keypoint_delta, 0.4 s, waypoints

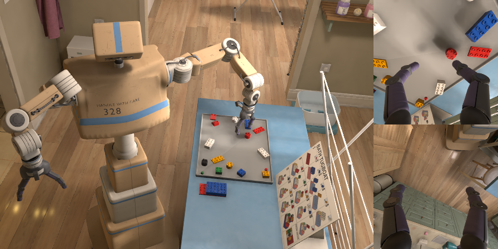R -450 1064 838, 0 100 0, 92 0 40, 126, tips 0 -74 146, 0 74 147. L 366 1340 1509, -1 100 0, 77 1 64, 71, tips 0 43 146, 0 -44 146. Base. Camera 1431, 3 66 75, 100 -5 0

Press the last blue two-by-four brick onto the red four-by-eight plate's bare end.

R500500500i500500500 L530514584458499524545500476t500500500i500500500 B500500500
